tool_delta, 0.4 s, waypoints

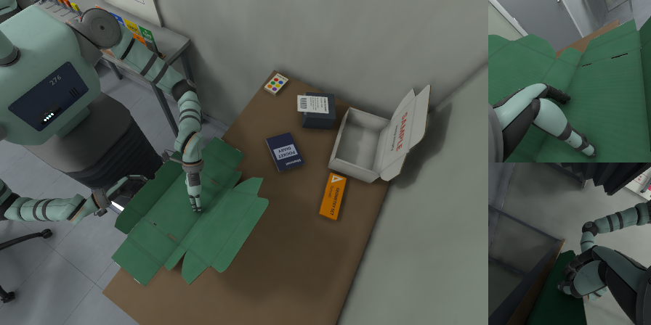R -316 767 263, 94 32 -9, 15 -16 98, 11, tips 13 27 105, 18 51 105, 4 51 105. L -160 780 244, -12 99 -7, -26 4 96, 81, tips 13 10 103, 18 -86 105, 3 -88 106. Base. Camera 1574, 1 90 43, 100 -1 0

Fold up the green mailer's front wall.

R456485529508523503501t500500500i500500500m499501500 L499501510500501500500t500497501i500499499m500501500 B500500500
